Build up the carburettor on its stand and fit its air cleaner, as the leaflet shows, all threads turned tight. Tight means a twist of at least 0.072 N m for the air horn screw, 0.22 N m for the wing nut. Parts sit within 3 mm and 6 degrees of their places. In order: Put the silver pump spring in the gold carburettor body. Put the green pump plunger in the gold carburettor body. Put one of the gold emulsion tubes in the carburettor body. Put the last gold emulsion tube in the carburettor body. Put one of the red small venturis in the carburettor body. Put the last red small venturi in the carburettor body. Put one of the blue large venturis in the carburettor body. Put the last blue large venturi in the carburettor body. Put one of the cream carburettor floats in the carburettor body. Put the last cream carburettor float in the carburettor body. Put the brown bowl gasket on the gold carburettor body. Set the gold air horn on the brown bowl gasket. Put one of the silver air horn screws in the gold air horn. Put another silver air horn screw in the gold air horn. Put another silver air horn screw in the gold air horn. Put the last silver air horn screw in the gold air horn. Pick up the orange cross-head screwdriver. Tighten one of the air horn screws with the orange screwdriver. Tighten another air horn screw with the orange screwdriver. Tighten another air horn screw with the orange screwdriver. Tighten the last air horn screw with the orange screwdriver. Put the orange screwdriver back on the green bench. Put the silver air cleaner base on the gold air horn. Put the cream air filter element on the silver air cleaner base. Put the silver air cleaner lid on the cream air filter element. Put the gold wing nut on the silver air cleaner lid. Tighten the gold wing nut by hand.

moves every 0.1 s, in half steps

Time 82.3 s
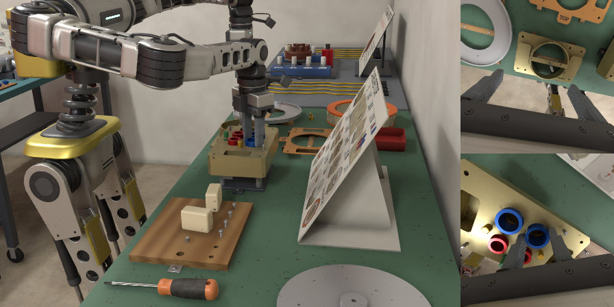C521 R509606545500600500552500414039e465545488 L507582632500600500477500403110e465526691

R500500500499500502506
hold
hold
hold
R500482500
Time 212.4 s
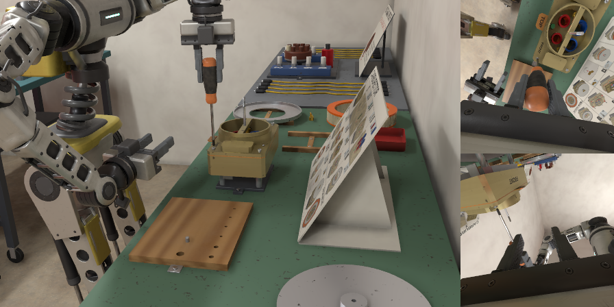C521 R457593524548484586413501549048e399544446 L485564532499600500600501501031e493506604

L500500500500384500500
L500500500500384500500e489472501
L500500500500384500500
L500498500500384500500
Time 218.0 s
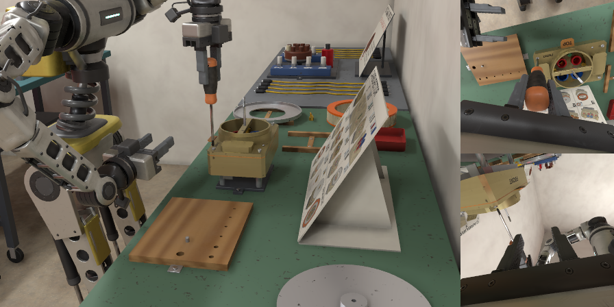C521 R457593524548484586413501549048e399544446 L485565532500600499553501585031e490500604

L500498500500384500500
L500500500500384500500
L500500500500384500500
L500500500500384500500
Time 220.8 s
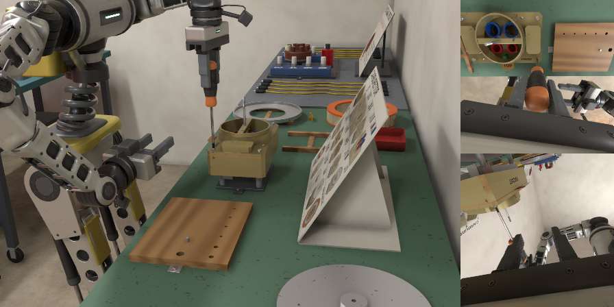C521 R457593524548484586413501549048e399544446 L485566532500600500445500417031e496515603

L500506500500610500500
L502506501500570500500
hold
hold
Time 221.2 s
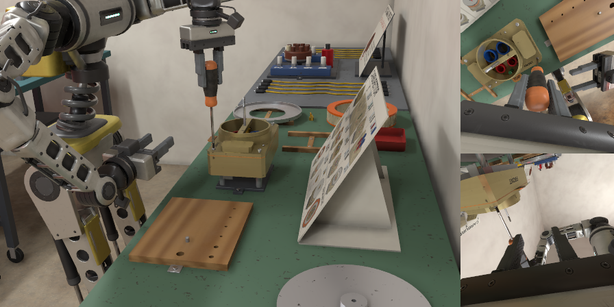C521 R457593524548484586413501549048e399544446 L485566532500600500416500446031e496517603

hold
L500496500
L500490500503494500500
L500490500501452498500
L500496500500408500500e497484503
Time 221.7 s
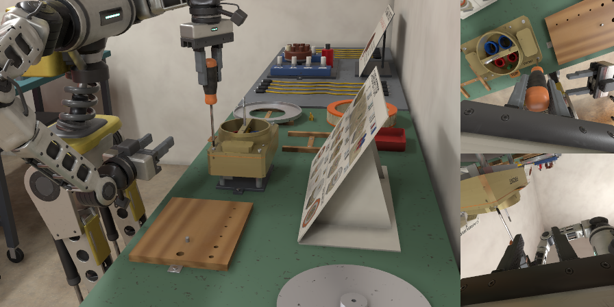C521 R457593524548484586413501549048e399544446 L485565532501600501432501426031e496516603

L502498501499388502500
L503498500500384500500
L500500500500384500500
L500500500500384500500
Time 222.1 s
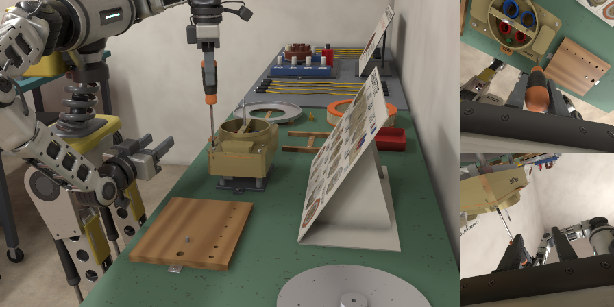C521 R457593524548484586413501549048e399544446 L485565532499600501514501401031e495512603

L500498500500384500500e495478503
L500500500500384500500
L499500502500384500500
L499500502498384499500
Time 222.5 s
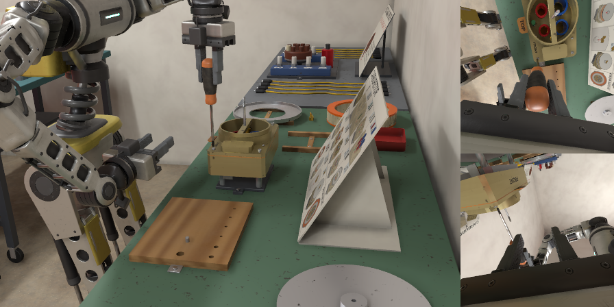C521 R457593524548484586413501549048e399544446 L485565532499600500586501448031e494508604

L500498500500384500500
L500498500500384500500
L498500499500384500500e488472498
L498500499500384500500
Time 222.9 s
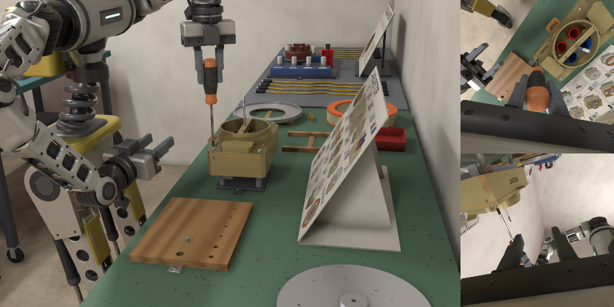C521 R457593524548484586413501549048e399544446 L485565532500600499594501534031e492503604

L500500500500384500500
L500500500500384500500
L500500500500384500500
L500498500500384500500
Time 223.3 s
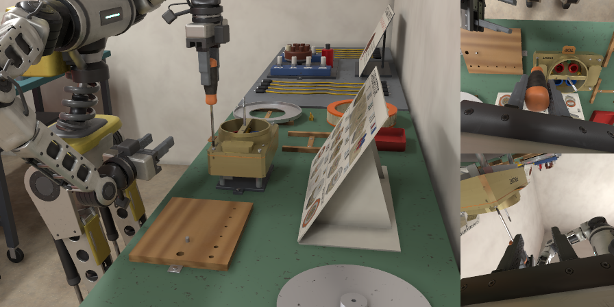C521 R457593524548484586413501549048e399544446 L485565532500600499533501594031e490498603

L500498500500384500500e479468494
L500500500500384500500
L500500500500384500500
L500500500500392500500
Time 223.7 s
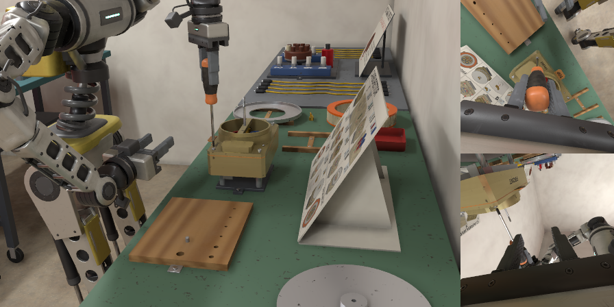C521 R457593524548484586413501549048e399544446 L485565532501600499448501586031e485492602

L500508500500434500500
L500514500500486500500
L500510500500546500500
L500506500500594500500
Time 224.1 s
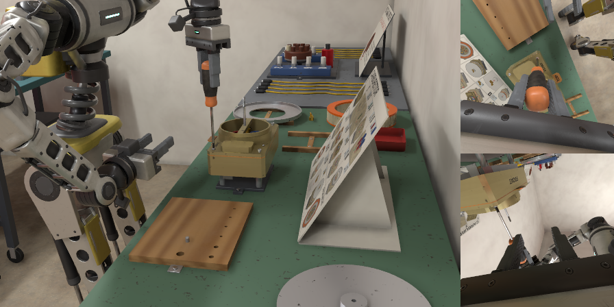C521 R457593524548484586413501549048e399544446 L485566532501600500453501589031e485491601

L500506500500614500500
L502506501500618500500
L502506501500618500500
L502506501502618501500
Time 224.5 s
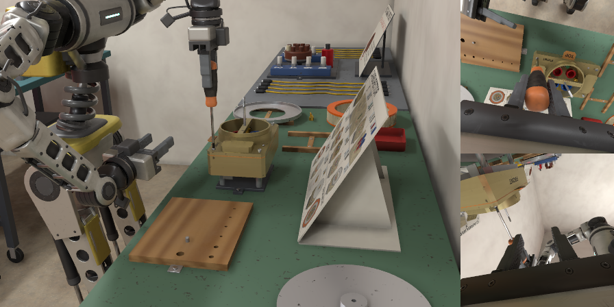C521 R457593524548484586413501549048e399544446 L485566532500600499539501592031e489498603

L500506500502618501500
L500506500500618500500e513526503
L500506503500618500500
L500506503502618501500
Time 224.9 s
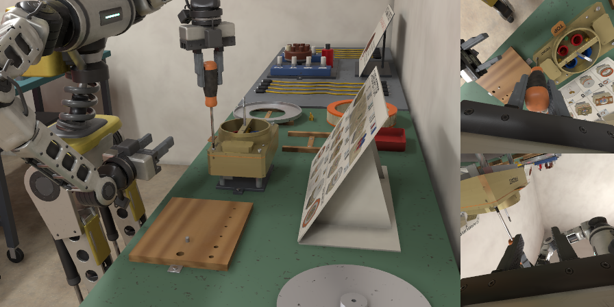C521 R457593524548484586413501549048e399544446 L485566532500600499596500528031e492503604

L502506501502618501500
L502506501502618501500
L502506501502620501500
L502506501502620501500e506518499
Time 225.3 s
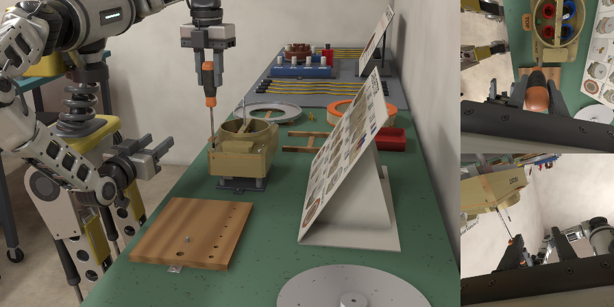C521 R457593524548484586413501549048e399544446 L485566532500600500582500443031e494508604

L502506501502618501500
L500506503500618500500
L500506503500618500500
L502506501503618500500
